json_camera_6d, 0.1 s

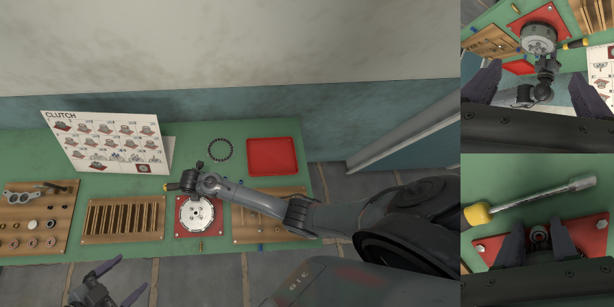R -131 169 883, 0 36 93, 100 0 0, 37. L -272 325 561, 43 -19 88, -76 -60 24, 94. Base. Head -39 69. Camera 1666, 0 -36 -93
{"right": {"position": [-0.131, 0.169, 0.883], "rotation": [0.003, -0.931, 0.364, 1.000, 0.002, -0.001], "gripper": 0.037}, "left": {"position": [-0.272, 0.325, 0.561], "rotation": [-0.487, 0.777, 0.399, -0.761, -0.602, 0.244], "gripper": 0.094}, "base": [0.000, 0.000, 0.000], "head": [-0.689, 1.200]}

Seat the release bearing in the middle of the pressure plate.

{"right": {"position": [-0.131, 0.170, 0.883], "rotation": [0.003, -0.931, 0.364, 1.000, 0.002, -0.002], "gripper": 0.000}, "left": {"position": [-0.272, 0.325, 0.561], "rotation": [-0.487, 0.777, 0.399, -0.761, -0.602, 0.243], "gripper": 0.094}, "base": [0.000, 0.000, 0.000], "head": [-0.689, 1.200]}
